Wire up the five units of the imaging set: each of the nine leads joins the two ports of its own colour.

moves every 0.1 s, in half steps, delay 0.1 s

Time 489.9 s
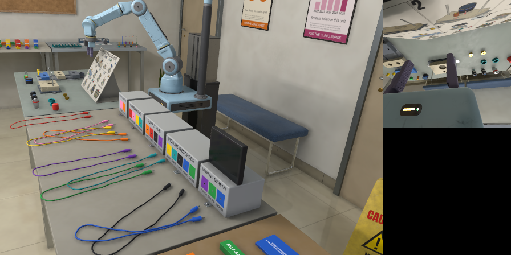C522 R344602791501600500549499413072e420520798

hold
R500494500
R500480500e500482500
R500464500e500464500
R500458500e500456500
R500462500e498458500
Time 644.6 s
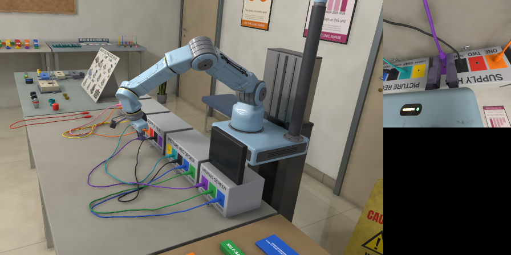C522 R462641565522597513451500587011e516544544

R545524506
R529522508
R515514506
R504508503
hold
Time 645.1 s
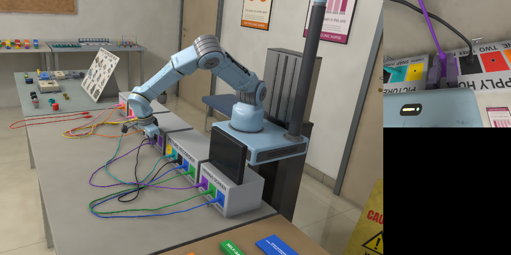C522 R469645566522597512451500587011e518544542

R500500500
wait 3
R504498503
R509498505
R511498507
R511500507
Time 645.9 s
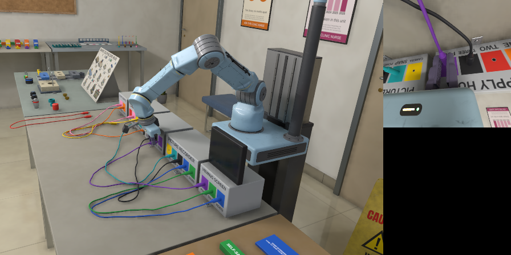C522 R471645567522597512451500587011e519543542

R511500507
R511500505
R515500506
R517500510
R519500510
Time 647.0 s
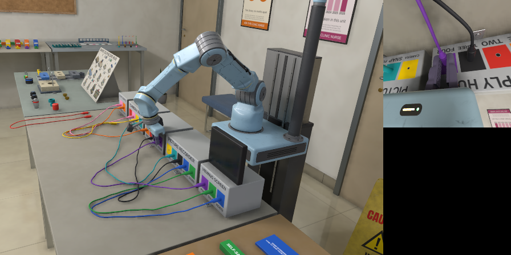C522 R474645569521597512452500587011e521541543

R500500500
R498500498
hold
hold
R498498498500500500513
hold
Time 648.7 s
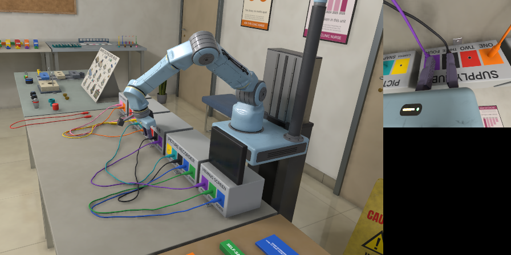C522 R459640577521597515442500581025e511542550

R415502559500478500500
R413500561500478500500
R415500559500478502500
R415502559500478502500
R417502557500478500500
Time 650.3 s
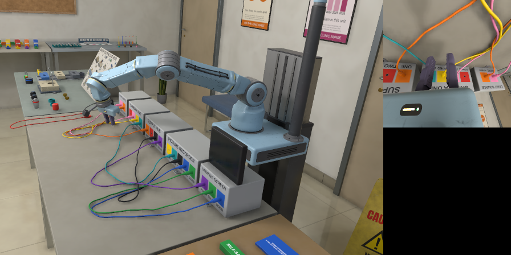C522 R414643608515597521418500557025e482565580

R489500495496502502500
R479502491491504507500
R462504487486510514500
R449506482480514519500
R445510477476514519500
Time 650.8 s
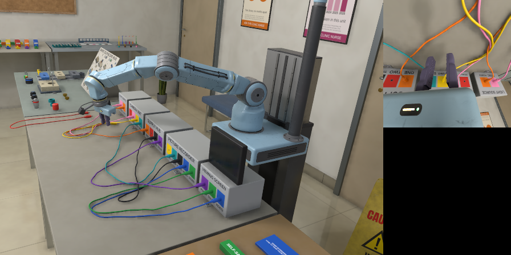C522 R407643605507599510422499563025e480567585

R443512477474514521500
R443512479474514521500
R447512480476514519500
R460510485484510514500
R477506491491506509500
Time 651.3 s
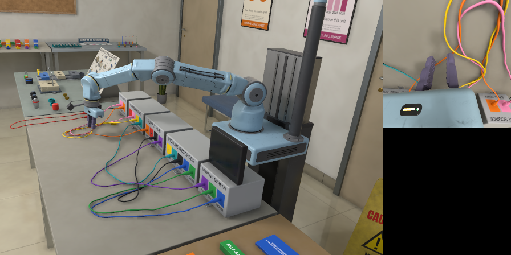C522 R393647600490599490431500572025e476574594

R489504495
R496502499498500502500
R500500500
hold
hold
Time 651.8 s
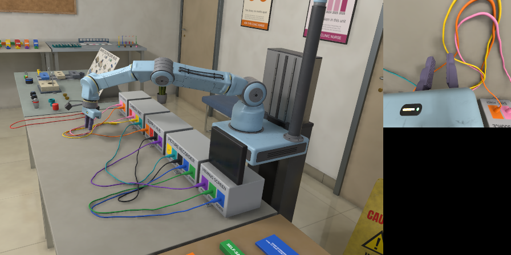C522 R391647599487599488431500573025e476575594

hold
R498508498
R496518497
R495532495
R495538495
R496536497
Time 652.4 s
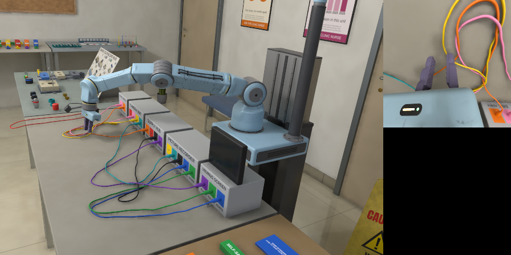C522 R391652598488599488431500573025e475580595

R496524499
R500514500
hold
R500500500
hold
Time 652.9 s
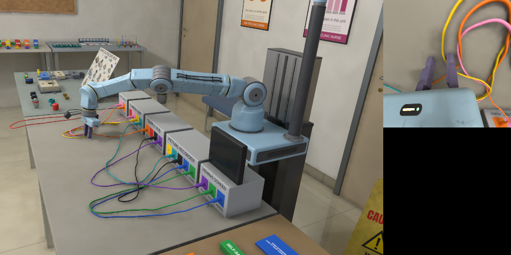C522 R390657598488599488431500573025e474583595

R500500500500500500476
hold
hold
hold
hold
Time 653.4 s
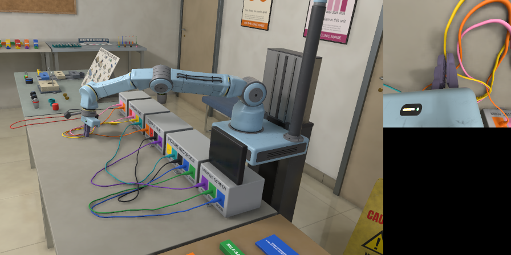C522 R390657598488599488431500573003e474583595

hold
hold
hold
R505496495500498500500
R512490486500496500500
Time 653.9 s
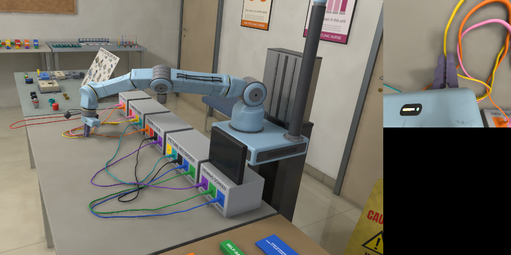C522 R391657598488599488431500572003e475582595

R527482472502494498500
R538482463504490498500
R543486456504488498500
R544490452503486496500
R544494452503486496500
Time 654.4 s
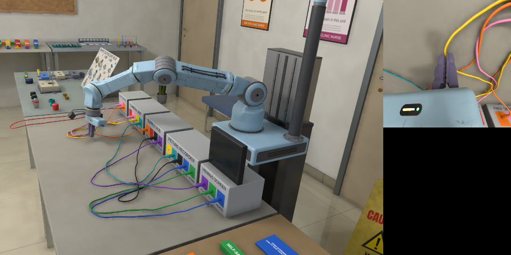C522 R400653588491599490424500565003e479569583

R546496452504488498500
R546498452504488498500
R544498450504486498500
R542500448503486496500
R540500451503488496500
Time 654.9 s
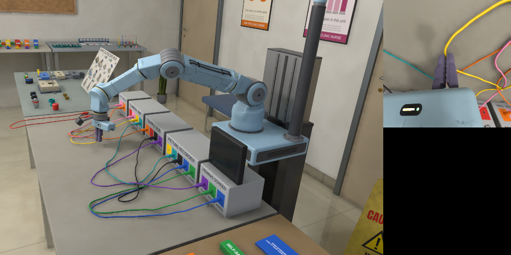C522 R413652574494600492417500555003e486561572

R536500453504488498500
R535500457502490498500
R526500468502494498500
R514500482502496500500
R507500491
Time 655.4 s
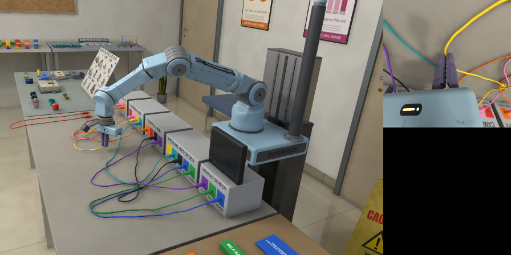C522 R420652564496600494412500548003e491557565

hold
hold
hold
R505500491500498498500
R514498480502496498500
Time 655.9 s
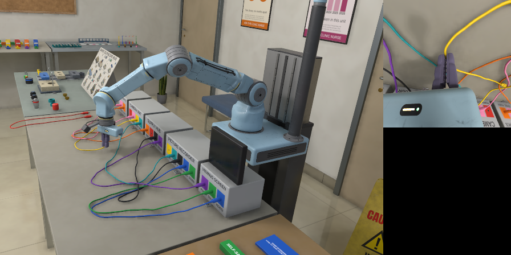C522 R421652563497600494412500548003e492557564

R522498467504494498500
R531498458506492497500
R533498456506490497500
R531496458506490497500
R522496469504492498500
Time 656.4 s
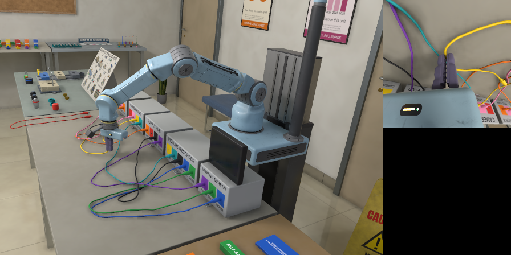C522 R429651553500600499409500541003e498555556

R515498478504496499500
hold
R502500498500500500500
hold
R500500500
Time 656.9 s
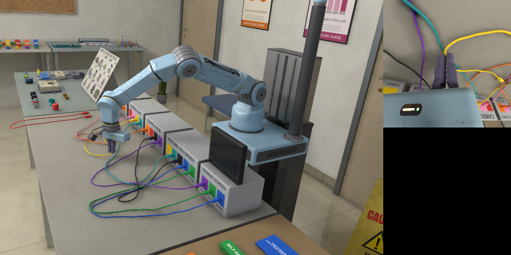C522 R431651550500600500408500539003e499555554

hold
hold
hold
R507504491
R512508482
R514510480
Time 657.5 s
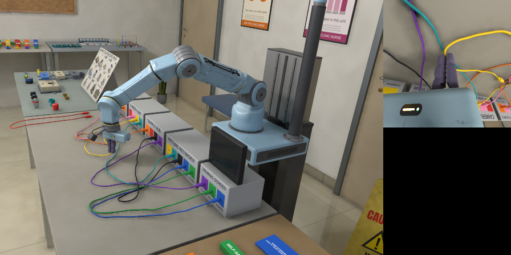C522 R432651548500600500408500539003e500555553

R510510485500500500513
R507506491
hold
hold
R500500500
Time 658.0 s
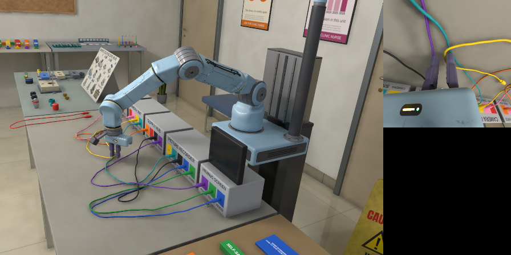C522 R434653546500600500408500539016e501556551

hold
hold
R500490500500498500508
R500478500
R499458504504492499500
R494446513508484499500
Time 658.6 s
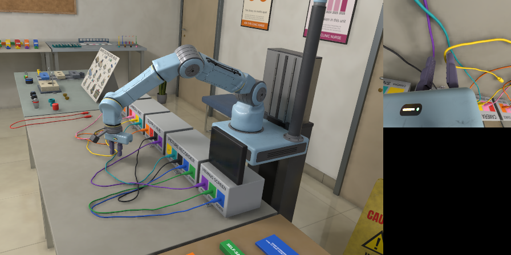C522 R433646546500600502406499534024e502553552

R484454532510480499500
R475470554512476498500
R463486575514472498500
R456496586514470498500
R454502595516468498500
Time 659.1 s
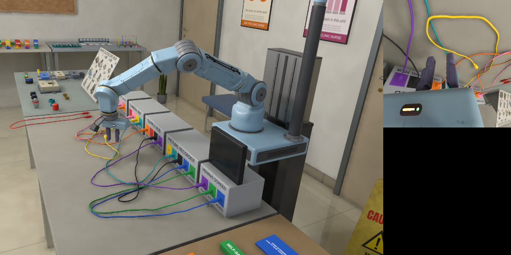C522 R426641562500599513401498512024e498551559

R455502590516468498500
R456502586516470500500
R458504586514472500500
R465506571510480499500
R472506552506490499500
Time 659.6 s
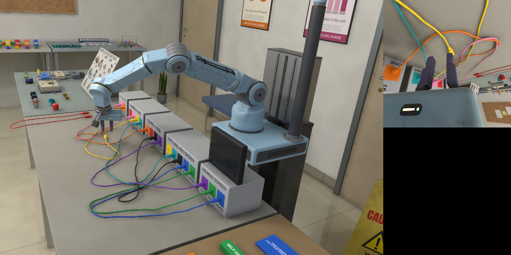C522 R414642585497597524401500486024e490556569

R480506537
R491504521
R495500509
hold
R500500500
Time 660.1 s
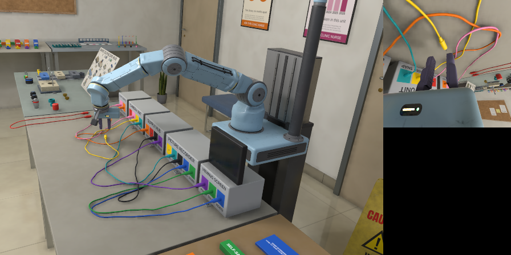C522 R411642591496597526401500484024e487558572

hold
hold
R500506502500496500500
R501516506500494500500
R500528514500492500500
R500540518500488500500
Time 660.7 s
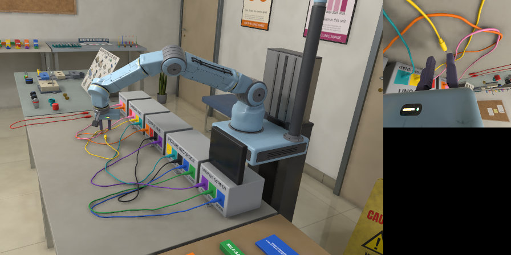C522 R411646592495597526402500480024e487559573

R500544516500490500500
R499542510500494500500
R499534506
R499522504
R500512502
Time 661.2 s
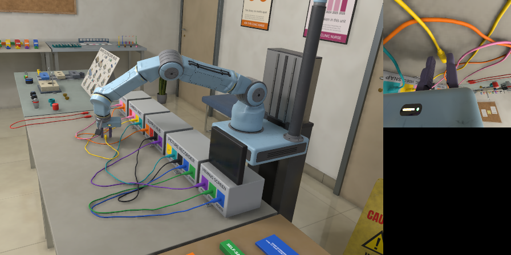C522 R411656595494597525403500475024e484564575

hold
hold
R500500500500500500476
hold
hold
hold
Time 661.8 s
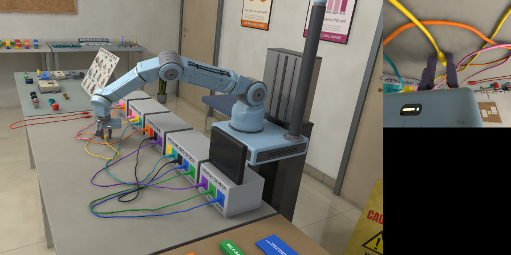C522 R411656595494597525403500475013e484564575

hold
hold
hold
hold
R500490500
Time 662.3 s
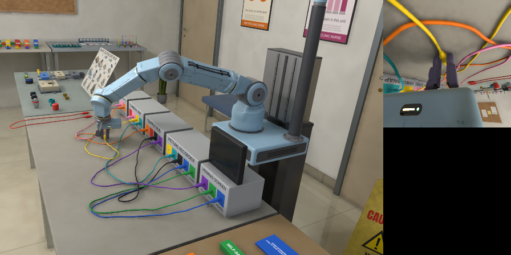C522 R411656595494597525403500475011e484564575

R500478500
R500458500
R502444498
R513438490500506500500
R526444481500514500500
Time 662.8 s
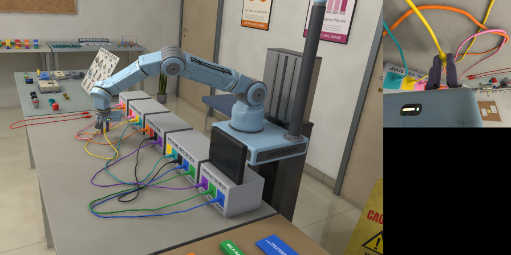C522 R412644594494597525403500477011e487556574

R540466469500524500500
R548488464500532500500
R549498459500534500500
R551500459500534498500
R553500459500534498500
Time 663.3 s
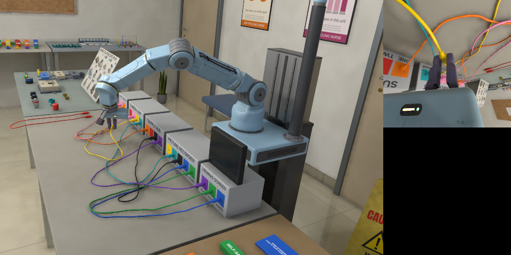C522 R425640584501597526400500505011e495550564

R552500461500534500500
R550500461500534500500
R551500459500536498500
R551500459500536498500
R551500459500534500500
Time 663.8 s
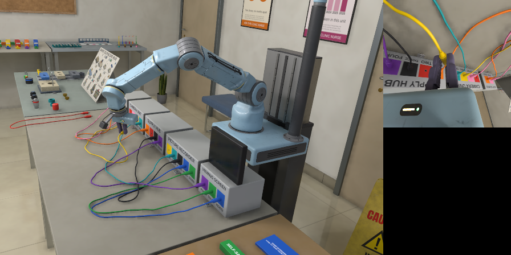C522 R439640573510597524407500538011e504548554

R551502459500534500500
R551502457500536500500
R551500459500534500500
R551500459500534498500
R551500459498534498500
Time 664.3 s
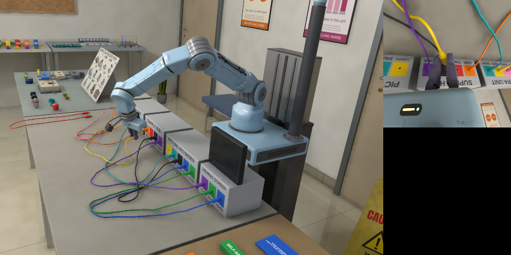C522 R453640562517597520425500566011e513546545

R549500459500534500500
R551500459500534500500
R555500455500534500500
R559502454500526500500
R563506458500516500500
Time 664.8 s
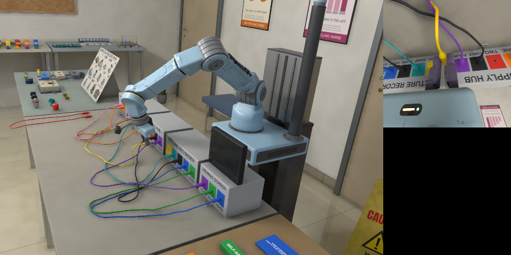C522 R468640550522597514448500586011e524544538

R557516473
R545524490
R528524500
R517518504
hold
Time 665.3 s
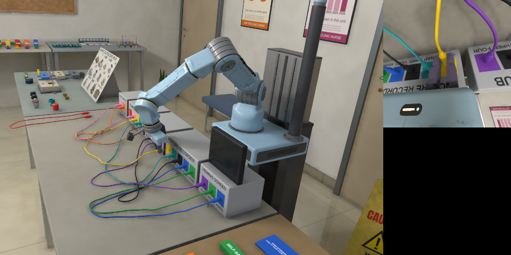C522 R479645547522597513451500587011e531544534

hold
R500500500
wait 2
R502500502
R506498503
R509498505
R509500507
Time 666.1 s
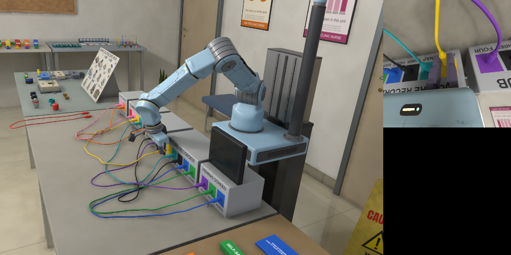C522 R480645547522597513451500587011e531543534

R511500507
R513500506
R515500508
R518500512
R520500512500500498500
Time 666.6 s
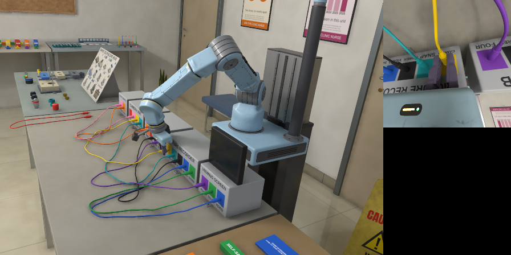C522 R483645549522597513451500587011e533541534

R520500512
R515500508
R515500510
hold
hold
R509500505
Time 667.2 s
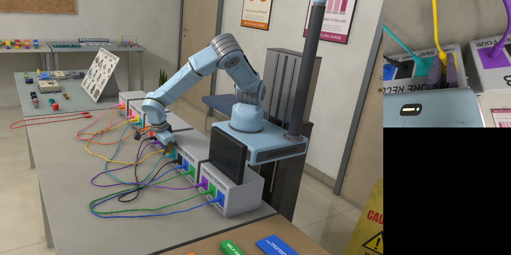C522 R484645550521597512451500587011e534540534

R502500502
R500500500
R498500498
hold
hold
